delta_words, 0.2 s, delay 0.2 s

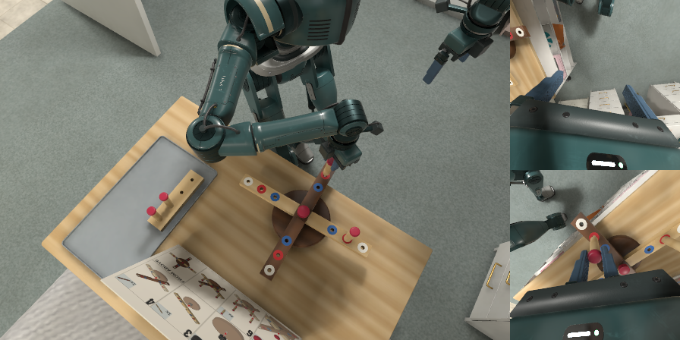R 189 801 377, 1 100 -1, 47 -1 -88, 23. L 459 654 562, 0 100 0, 83 0 56, 110. Base. Camera 965, -2 91 40, 100 2 0

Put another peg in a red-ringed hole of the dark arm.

R down 17 near 1 tipaway 0 close 9 L right 0 B500500500
